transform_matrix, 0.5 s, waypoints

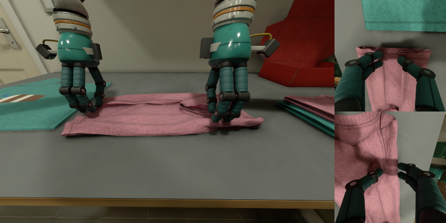R 394 -106 39, -20 0 -98, -98 0 20, 32, tips 0 -25 145, 12 24 146, -12 24 147. L 444 190 31, -18 0 -98, 98 0 -18, 32, tips 0 25 145, 12 -24 146, -12 -24 146. Base. Head 0 31. Camera 189 0 162, 85 0 -52, 0 -100 0
right matrix: 0.004 -0.979 -0.203 0.394 -1.000 -0.005 0.002 -0.106 -0.003 0.203 -0.979 0.039; gripper: 0.032; thumb: 0.000 -0.025 0.145; index: 0.012 0.024 0.146; middle: -0.012 0.024 0.147
left matrix: -0.005 0.983 -0.181 0.444 1.000 0.005 0.000 0.190 0.001 -0.181 -0.983 0.031; gripper: 0.032; thumb: 0.000 0.025 0.145; index: 0.012 -0.024 0.146; middle: -0.012 -0.024 0.146
base: 0.000 0.000 0.000
head: 0.000 0.549

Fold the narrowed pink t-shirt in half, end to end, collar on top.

right matrix: 0.003 -0.993 -0.122 0.376 -1.000 -0.004 0.003 -0.105 -0.004 0.121 -0.993 0.076
left matrix: -0.008 0.992 -0.129 0.420 1.000 0.007 -0.001 0.190 0.000 -0.129 -0.992 0.068; gripper: 0.033; index: 0.012 -0.025 0.146
head: -0.002 0.548
